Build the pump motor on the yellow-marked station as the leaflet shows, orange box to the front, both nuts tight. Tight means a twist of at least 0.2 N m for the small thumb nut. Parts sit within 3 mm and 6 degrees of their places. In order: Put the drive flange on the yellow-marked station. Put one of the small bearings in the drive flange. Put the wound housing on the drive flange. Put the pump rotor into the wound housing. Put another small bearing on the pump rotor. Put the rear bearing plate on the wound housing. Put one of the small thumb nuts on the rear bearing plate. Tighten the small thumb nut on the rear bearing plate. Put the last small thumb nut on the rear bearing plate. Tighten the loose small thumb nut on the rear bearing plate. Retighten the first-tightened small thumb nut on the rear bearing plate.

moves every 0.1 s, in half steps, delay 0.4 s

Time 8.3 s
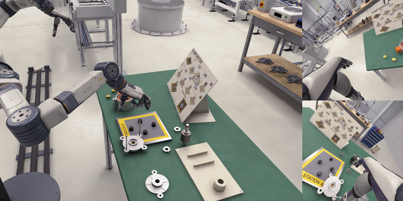C534 R493657466500600500596499528096t515488623i523606624m506606625r490539569l478539561e418626394 L388623592500600500429500430096t515512623i521394624m504394625r487393622l472396602e303598619

R498564499502500497500r500501499
R497546501
R499534502
R500522500
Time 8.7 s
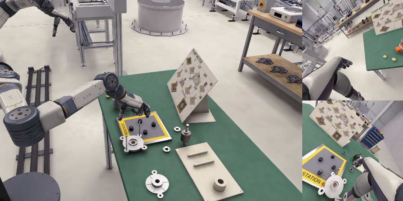C534 R493671466503600500596497528096t515488623i523606624m506606625r490539567l479539560e416625393 L388623592500600500429500430096t515512623i521394624m504394625r487393622l472396602e303598619

hold
hold
hold
hold
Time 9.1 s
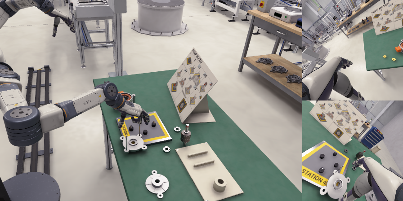C534 R492680466504600501596496528096t515488623i523606624m506606625r490540567l479539560e416624393 L388623592500600500429500430096t515512623i521394624m504394625r487393622l472396602e303598619

R498524499
R497550498
R497576498
R500586500
R502584501
